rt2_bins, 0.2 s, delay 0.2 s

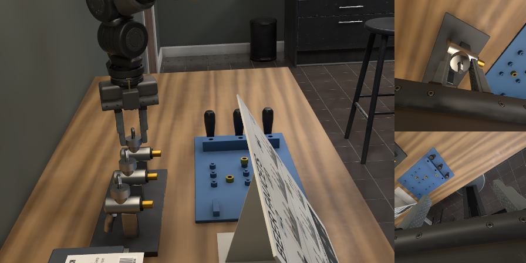R 456 20 511, 0 0 -100, 0 -100 0, 110. L 568 423 113, 0 0 -100, -83 -56 0, 33. Camera 67 1291 552, 35 -85 -40, -93 -36 -5

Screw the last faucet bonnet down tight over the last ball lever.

0 128 128 128 128 128 128 0 128 128 128 128 128 105 254
